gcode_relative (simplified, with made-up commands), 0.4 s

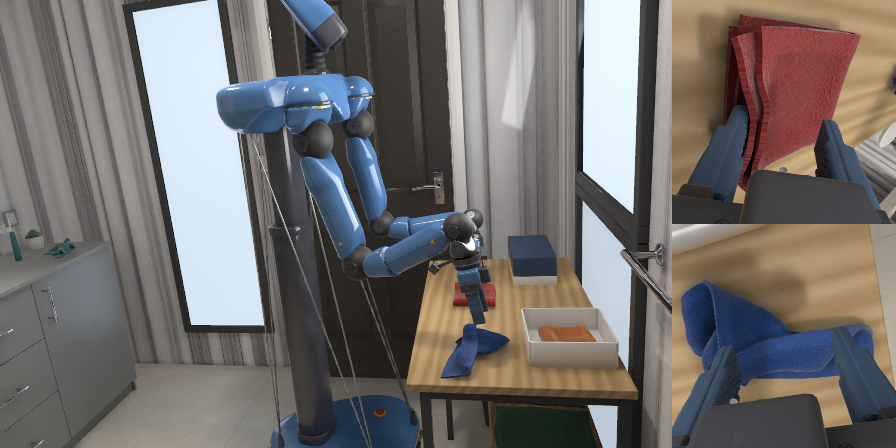R 520 -331 128, 20 -5 -98, 0 -100 5, 70. L 465 81 52, 5 -67 -74, 5 -74 67, 52. Base. Camera 639 -1604 712, -34 91 -25, 94 32 -11

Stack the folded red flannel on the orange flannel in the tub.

T2 G91 G1 X-8.0 Y35.4 Z15.4 A3.3 B-1.5 C-1.9 S51.6
